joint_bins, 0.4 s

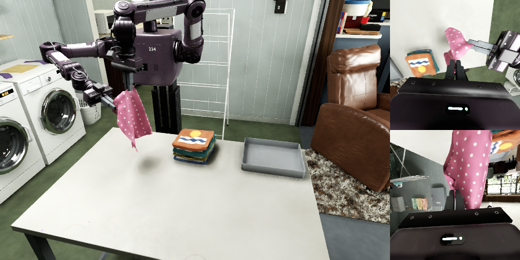R joints 95 56 -99 113 -15 11 86, 538 4 1085, 34 87 -35, -93 36 0, 3. L joints 144 12 -129 83 -68 58 142, 515 68 1164, -1 -9 -100, -24 -97 9, 4. Torso joints 705. Base. Camera 1370 522 1513, -84 -19 -51, -21 98 -1

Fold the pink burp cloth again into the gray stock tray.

149 124 127 123 98 148 134 0 135 140 128 141 139 126 94 9 128 128 128 128
